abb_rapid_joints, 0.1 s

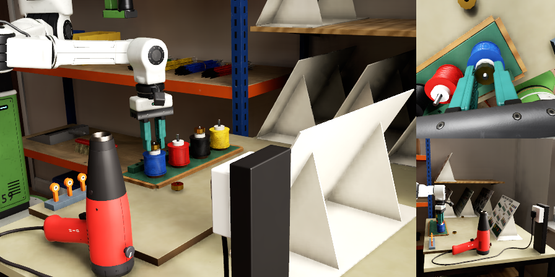R joints 60 90 -98 137 84 -84 -81, 720 -8 109, 0 0 -100, -38 -93 0, 26. Torso joints 353. Base. Camera 1597 -908 484, -59 76 -28, 79 61 -3
MoveAbsJ [60.3,90.2,-98.1,137.0,84.0,-84.2,-80.7], vmax, fine, tool0;
g_MoveTo 26.3;
Set_torso [352.7];
Set_base [0.0,0.0,0.0];

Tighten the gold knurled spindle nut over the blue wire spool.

MoveAbsJ [60.6,90.2,-96.8,137.2,85.0,-85.2,-52.0], vmax, fine, tool0;
g_MoveTo 0.0;
Set_torso [346.3];
Set_base [-0.1,0.0,0.0];
